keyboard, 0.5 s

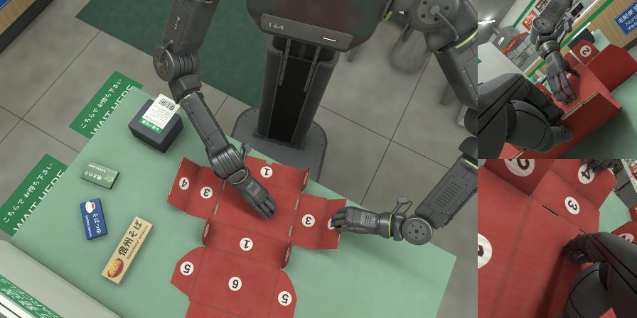R 62 1074 304, -2 100 -1, 81 1 -59, 81, tips 12 -17 99, 17 98 98, 4 99 96, -11 101 96, -24 97 79. L 281 1009 230, -42 90 11, 87 43 -23, 0, tips 13 -33 104, 18 -43 105, 3 -44 104, -10 -43 103, -23 -42 92. Base. Camera 1080, 1 93 37, 100 -1 0

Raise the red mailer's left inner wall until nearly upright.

L> a57 r45 w16 k3 l13 thumb 1 -1 -1
